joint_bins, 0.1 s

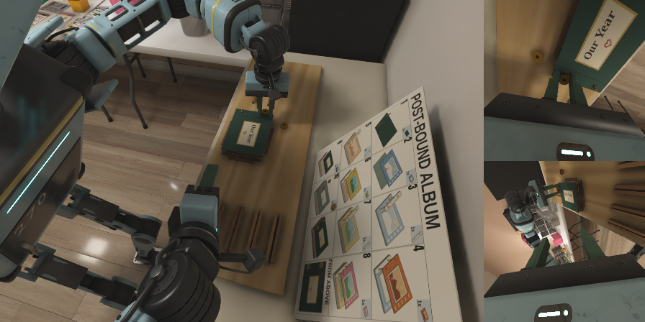R joints 135 35 -101 105 -27 34 32, 471 41 1020, -13 90 -41, -1 -41 -91, 60. L joints 143 62 -116 99 -81 83 131, 515 390 879, -1 1 -100, -99 -12 1, 20. Torso joints 339. Camera 589 -180 1436, -15 56 -81, 98 21 -4

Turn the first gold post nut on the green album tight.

128 128 128 128 128 128 128 139 125 129 132 129 126 129 86 0 128
